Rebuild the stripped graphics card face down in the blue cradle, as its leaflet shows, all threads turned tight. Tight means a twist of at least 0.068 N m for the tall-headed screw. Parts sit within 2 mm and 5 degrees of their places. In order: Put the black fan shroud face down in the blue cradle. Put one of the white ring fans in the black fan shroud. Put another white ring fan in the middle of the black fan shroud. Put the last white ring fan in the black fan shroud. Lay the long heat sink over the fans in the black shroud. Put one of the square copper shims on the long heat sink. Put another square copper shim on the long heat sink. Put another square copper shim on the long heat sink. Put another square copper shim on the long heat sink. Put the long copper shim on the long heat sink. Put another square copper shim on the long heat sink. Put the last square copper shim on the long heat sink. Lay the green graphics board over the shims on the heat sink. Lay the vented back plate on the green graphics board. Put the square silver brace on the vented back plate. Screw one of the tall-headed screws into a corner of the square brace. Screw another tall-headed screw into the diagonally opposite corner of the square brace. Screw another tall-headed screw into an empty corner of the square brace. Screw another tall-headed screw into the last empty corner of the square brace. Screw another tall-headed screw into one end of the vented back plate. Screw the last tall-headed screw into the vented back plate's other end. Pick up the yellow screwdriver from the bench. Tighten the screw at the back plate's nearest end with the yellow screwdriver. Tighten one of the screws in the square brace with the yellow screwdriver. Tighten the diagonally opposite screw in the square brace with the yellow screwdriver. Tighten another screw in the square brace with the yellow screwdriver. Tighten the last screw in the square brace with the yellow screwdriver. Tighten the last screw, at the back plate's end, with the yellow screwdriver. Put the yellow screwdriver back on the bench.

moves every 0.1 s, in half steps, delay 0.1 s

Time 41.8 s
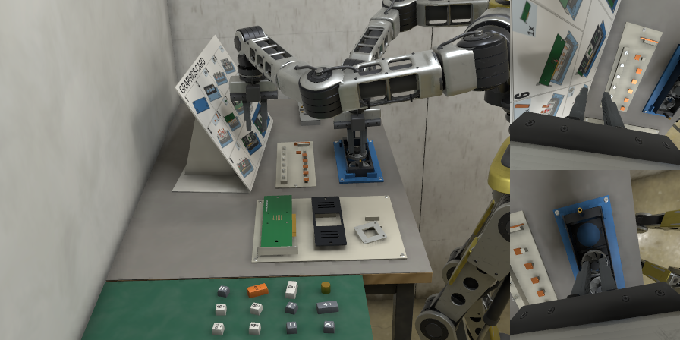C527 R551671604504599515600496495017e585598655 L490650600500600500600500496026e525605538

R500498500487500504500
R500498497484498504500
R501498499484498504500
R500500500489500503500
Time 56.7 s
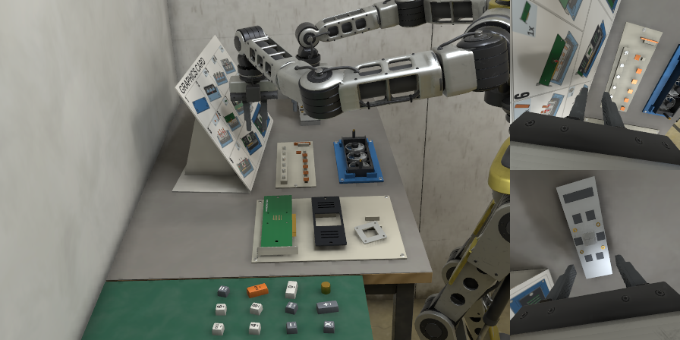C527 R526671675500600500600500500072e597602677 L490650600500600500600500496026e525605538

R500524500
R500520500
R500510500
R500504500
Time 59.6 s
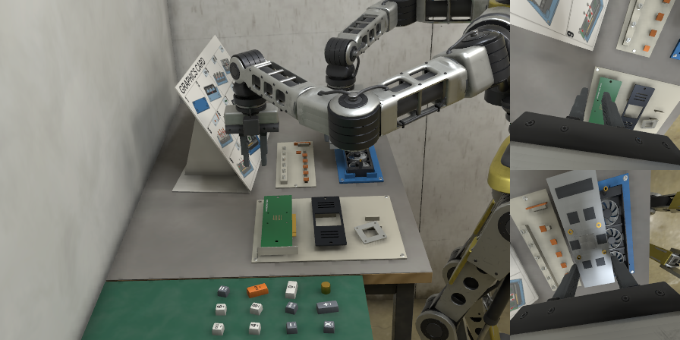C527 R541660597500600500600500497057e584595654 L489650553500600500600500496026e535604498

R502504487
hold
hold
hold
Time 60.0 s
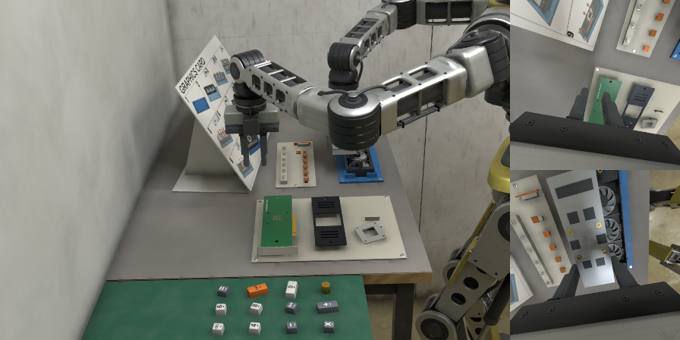C527 R541661593500600500600500497057e583596651 L489650553500600500600500496026e535604498

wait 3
R501510499
R503522500
R501528499
R501526501
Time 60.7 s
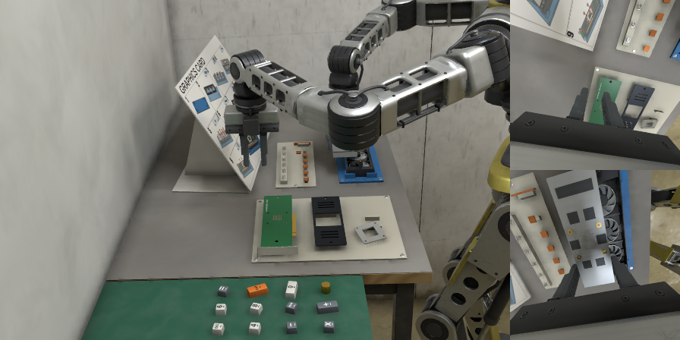C527 R542663593500600500600500497057e583597651 L489650553500600500600500496026e535604498

R508518500
R518508499
R528504498
R535502499
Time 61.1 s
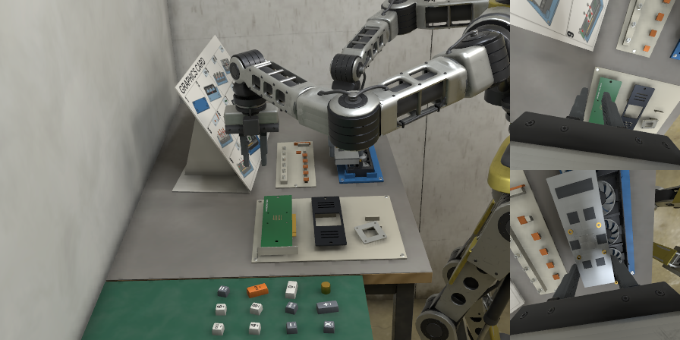C527 R544668593500600500600500497057e584599652 L489650553500600500600500496026e535604498

R531500501
R523500501
R513502499
R504504499
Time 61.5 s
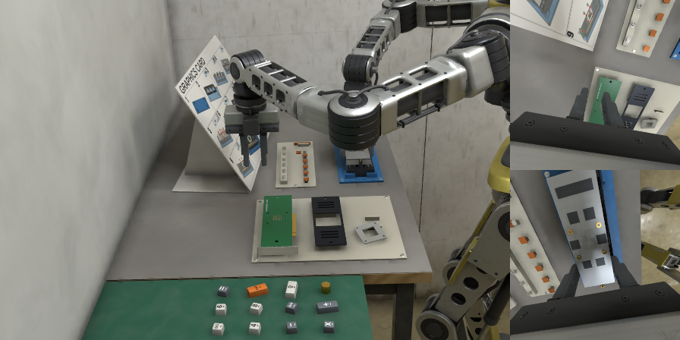C527 R550668593500600500600500497057e585599655 L489650553500600500600500496026e535604498

R501506499
R500506500
R500504500
R500502500
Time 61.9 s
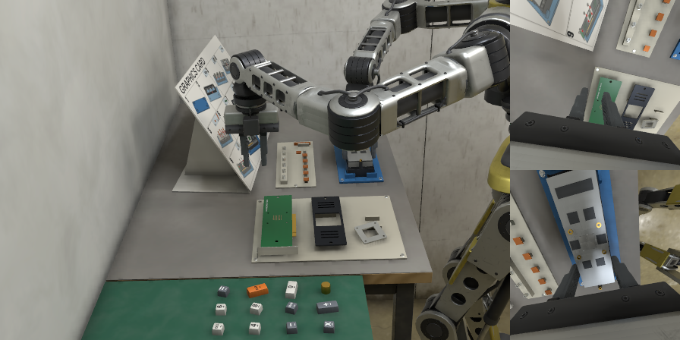C527 R551669593500600500600500497057e585600655 L489650553500600500600500496026e535604498

hold
hold
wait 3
R500500500500500500510 L500500500500500500493
hold
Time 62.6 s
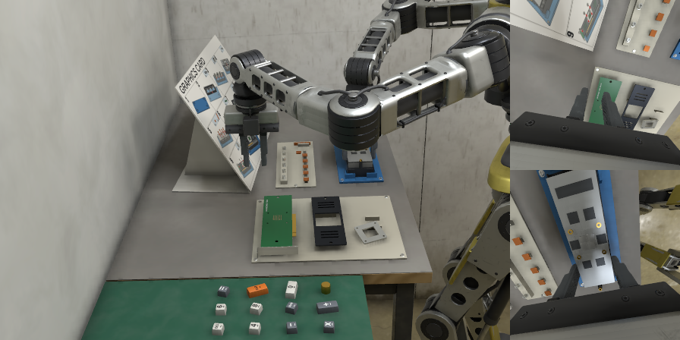C527 R551670593500600500600500497057e585600655 L489650553500600500600500496026e535604498

hold
hold
R500492500
R500476500
R500464520 L504502507
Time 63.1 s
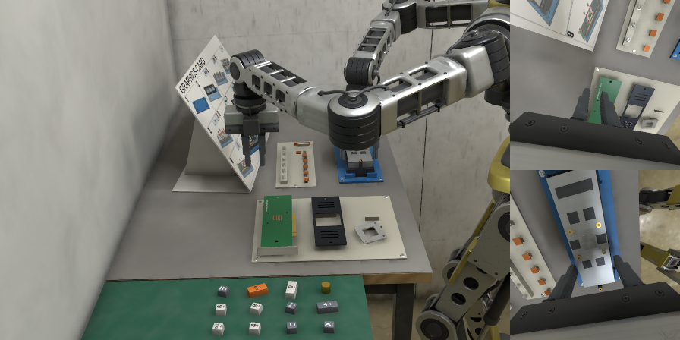C527 R551669593500600500600500497067e585599655 L489650553500600500600500496019e535604498

R496458554 L509504519
R494464580 L520510539
R493476597 L531516562
R493486603 L539520579
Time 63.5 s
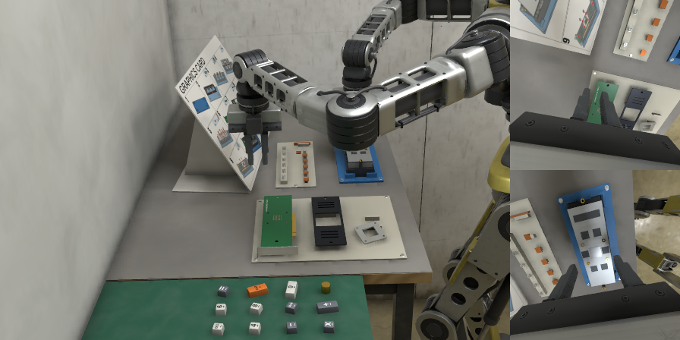C527 R550661603500600500600500497067e588595663 L492651558500600500600500496019e534604500

R492490604 L542522584
R492490604 L543522586
R493488603 L545522585500502500500
R495488605 L543522586
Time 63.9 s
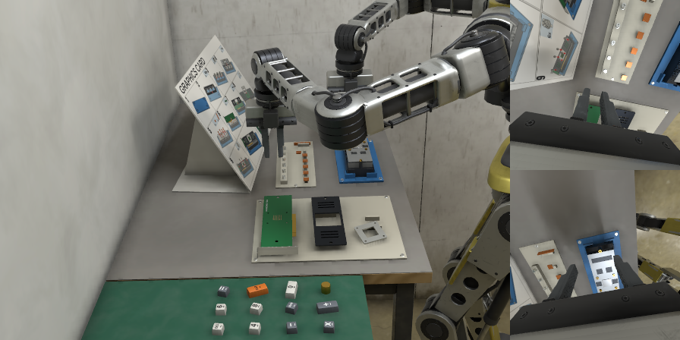C527 R548658626500600500600500497067e597593678 L501656575500600500600500496019e530609510

R493488606 L543522586
R492488604 L542522584
R492488604 L543522583
R492490604 L541520577
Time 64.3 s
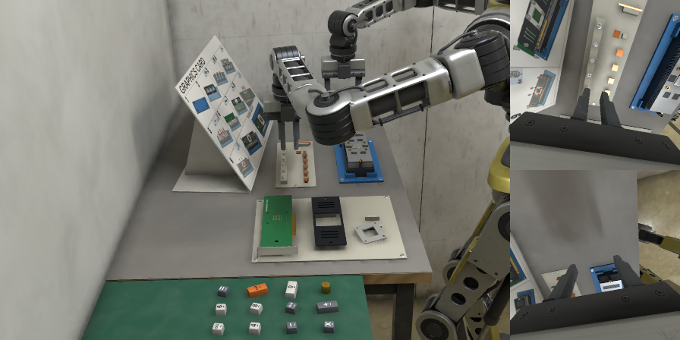C527 R547656646500600500600500497067e607592688 L509660592500600500600500495019e528613525

R493490603 L535518569
R493488603 L524512552
R492488604 L518508533
R493490597 L508504517
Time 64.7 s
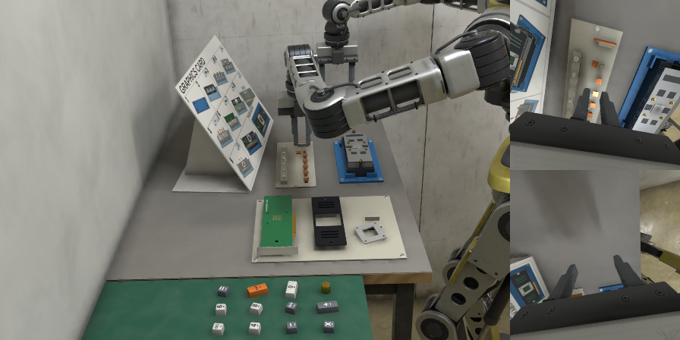C527 R545653669500600500600500497067e614591693 L517665608500600500600500495019e528616538

R495492585
R496492565
R496494542 L500500500
R497498523
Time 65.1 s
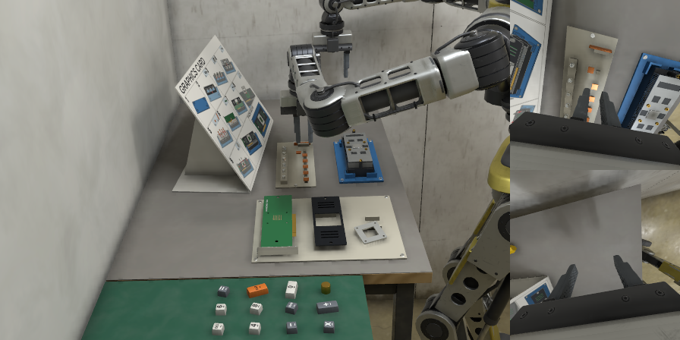C527 R544651690500600500600500497067e616591694 L519665611500600500600500495019e528616540

hold
hold
hold
hold
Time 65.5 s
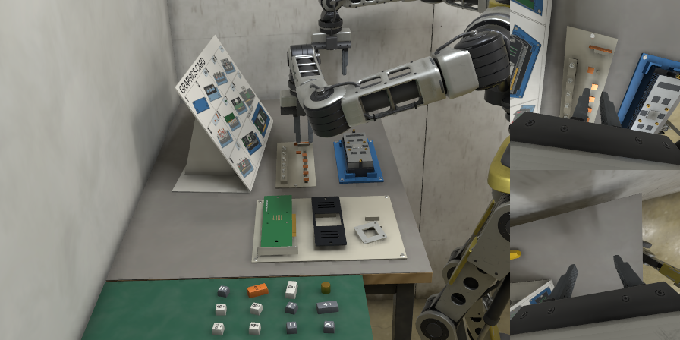C527 R544651693500600500600500497067e616591694 L519665611500600500600500495019e528616540

L499508499
L499520496
L499534496500498500500
L500540500
